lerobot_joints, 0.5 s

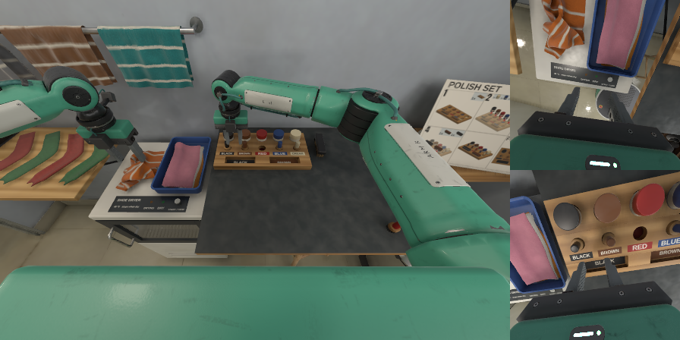R joints 88 4 -90 73 -92 90 -111, 624 85 943, 0 0 -100, 1 -100 0, 36. L joints 112 73 -107 119 97 -90 45, 477 382 1009, 0 0 -100, 0 -100 0, 58. Torso joints 610. Base. Head 0 52. Camera 131 4 1394, 61 0 -79, 0 -100 0
{"right_j1.pos": 88.1, "right_j2.pos": 3.9, "right_j3.pos": -89.6, "right_j4.pos": 73.4, "right_j5.pos": -92.2, "right_j6.pos": 89.5, "right_j7.pos": -111.0, "right_grip.pos": 33, "left_j1.pos": 112.0, "left_j2.pos": 73.0, "left_j3.pos": -107.3, "left_j4.pos": 119.0, "left_j5.pos": 97.1, "left_j6.pos": -90.4, "left_j7.pos": 45.2, "left_grip.pos": 52, "t1.pos": 609.8, "forward.pos": 0.0, "left.pos": 0.0, "turn_left.pos": 0.0, "pan.pos": 0.1, "tilt.pos": 51.9}

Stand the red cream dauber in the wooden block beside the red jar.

{"right_j1.pos": 88.2, "right_j2.pos": 19.7, "right_j3.pos": -89.3, "right_j4.pos": 96.8, "right_j5.pos": -91.7, "right_j6.pos": 90.3, "right_j7.pos": -103.4, "right_grip.pos": 33, "left_j1.pos": 112.0, "left_j2.pos": 73.0, "left_j3.pos": -107.3, "left_j4.pos": 119.0, "left_j5.pos": 97.1, "left_j6.pos": -90.4, "left_j7.pos": 45.1, "left_grip.pos": 52, "t1.pos": 609.8, "forward.pos": 0.0, "left.pos": 0.0, "turn_left.pos": 0.0, "pan.pos": 0.2, "tilt.pos": 51.9}
